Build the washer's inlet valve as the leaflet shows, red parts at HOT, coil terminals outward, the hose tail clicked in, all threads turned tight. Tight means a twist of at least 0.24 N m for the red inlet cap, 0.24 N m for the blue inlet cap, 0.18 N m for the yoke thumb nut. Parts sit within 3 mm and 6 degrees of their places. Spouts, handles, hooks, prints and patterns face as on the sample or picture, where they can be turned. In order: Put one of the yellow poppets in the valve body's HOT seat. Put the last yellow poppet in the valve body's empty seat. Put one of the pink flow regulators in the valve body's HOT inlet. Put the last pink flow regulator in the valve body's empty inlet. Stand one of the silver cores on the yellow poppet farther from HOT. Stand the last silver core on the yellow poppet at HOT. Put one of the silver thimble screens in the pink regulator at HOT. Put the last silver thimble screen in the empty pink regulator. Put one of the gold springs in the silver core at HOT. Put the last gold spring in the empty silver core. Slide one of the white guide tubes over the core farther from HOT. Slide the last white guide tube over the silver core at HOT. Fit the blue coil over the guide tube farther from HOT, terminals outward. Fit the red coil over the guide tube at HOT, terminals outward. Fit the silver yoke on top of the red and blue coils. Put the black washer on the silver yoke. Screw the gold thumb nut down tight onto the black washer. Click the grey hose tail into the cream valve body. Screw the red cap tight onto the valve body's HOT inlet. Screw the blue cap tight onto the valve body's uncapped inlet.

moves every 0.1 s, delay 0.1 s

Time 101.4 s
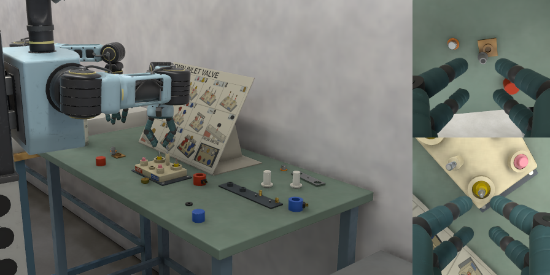C516 R463623683496600498400496499016t519484631i519516631m481516631r481484631e477565608 L422612716499600500550500413026t519521631i519479631m481479631r481521631e347559725

R542481489 L488519513496506507500
R554484486501500499500 L486524516496507509500
R561488481501500499500 L484528517496508510500
R563491477 L484530517496508510500
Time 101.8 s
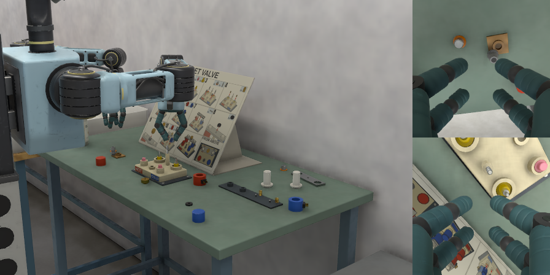C516 R474617680497600498400497499016t519484631i519516631m481516631r481484631e481562605 L419618720492600496545500411026t519521631i519479631m481479631r481521631e347560725

R562492472501500498500 L485531515496507509500
R561492467 L487530513497506508500
R559492463 L491524509498505506500
R556493460 L495518505499503504500
